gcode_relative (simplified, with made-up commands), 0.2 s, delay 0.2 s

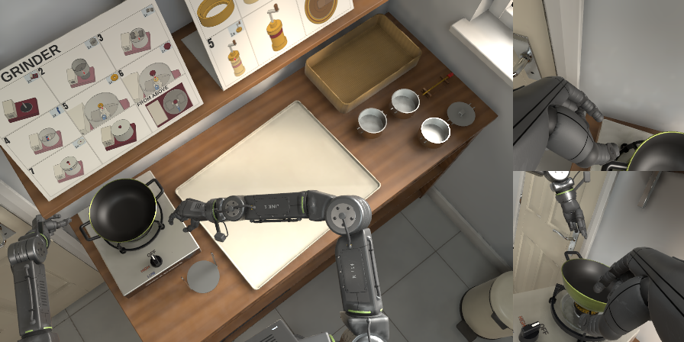R 523 144 267, -9 53 -84, 60 70 38, 18, tips 13 18 104, 13 61 106, 6 36 62, -8 34 55, -18 33 50. L 638 455 260, 33 -65 -69, -60 -70 38, 18, tips 13 -18 105, 13 -60 105, 5 -36 62, -9 -34 55, -18 -33 50. Base. Camera 73 39 1629, 37 -10 -92, -28 -96 -1

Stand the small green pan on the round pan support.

T1 G91 G1 X0.5 Y0.1 Z-0.2 A0.0 B0.0 C0.0 S17.7
T2 G91 G1 X-0.4 Y-0.2 Z-0.5 A0.0 B0.0 C0.0 S17.6
